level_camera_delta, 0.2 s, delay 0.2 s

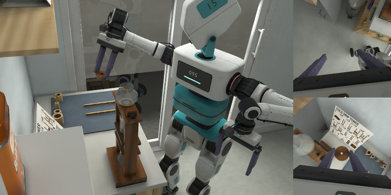R -173 578 1079, -29 91 -31, -75 -1 67, 56. L 382 775 755, 0 100 0, -69 0 72, 128. Base. Camera 1042, 3 54 84, 100 -5 0

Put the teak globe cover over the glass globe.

R562458433499483501490 L500500500500500500500 B500500500
